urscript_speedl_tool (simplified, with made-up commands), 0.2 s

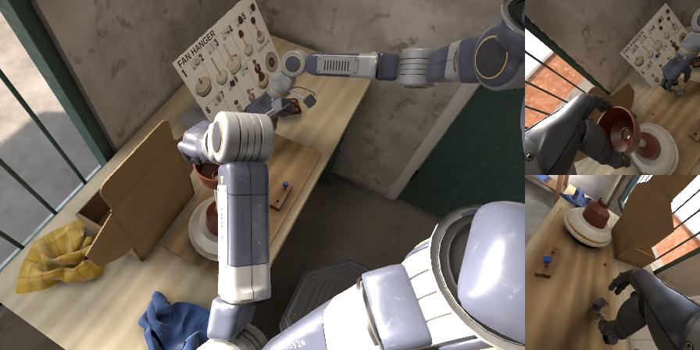R 21 807 650, 0 100 0, -81 0 -58, 56, tips 15 12 124, 24 82 125, 6 83 125, -10 40 67, -21 39 59. L -74 559 383, 2 100 3, 66 1 -75, 82, tips 15 4 125, 24 -94 126, 6 -93 126, -10 -43 56, -22 -42 51. Base. Camera 910, 3 84 54, 100 -3 0

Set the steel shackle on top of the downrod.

right: speedl(in_tool([0.000, 0.000, 0.000, 0.00, 0.00, 0.00]), a=5)
right: rq_move(107)
right: set_thumb([0.000, 0.000, 0.000])
right: set_index([0.000, 0.000, 0.000])
right: set_middle([0.000, 0.000, 0.000])
right: set_ring([0.000, 0.000, 0.000])
right: set_little([0.000, 0.000, 0.000])
left: speedl(in_tool([-0.011, 0.006, 0.021, -0.02, -0.13, 0.01]), a=5)
left: rq_move(75)
left: set_thumb([0.000, 0.000, 0.000])
left: set_index([0.000, 0.000, 0.000])
left: set_middle([0.000, 0.000, 0.000])
left: set_ring([0.000, 0.000, 0.000])
left: set_little([0.000, 0.000, 0.000])
set_base([0.000, 0.000, 0.00])
